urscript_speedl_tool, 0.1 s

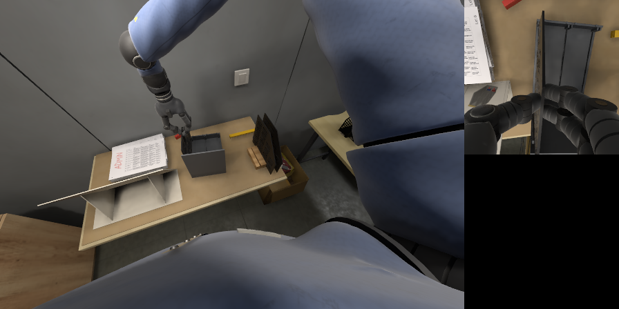R -238 544 496, 7 100 -2, 98 -7 18, 0, tips 0 -10 176, 15 10 177, -15 9 178. Base. Head -5 56. Camera 1729, 0 83 55, 100 0 0

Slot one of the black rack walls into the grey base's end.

speedl(in_tool([0.001, -0.003, 0.079, -0.01, 0.07, 0.00]), a=5)
rq_move(255)
set_thumb([0.000, 0.000, 0.000])
set_index([0.000, 0.000, 0.000])
set_middle([0.000, 0.000, 0.000])
set_base([0.000, 0.000, 0.00])
set_head([0.00, 0.00])
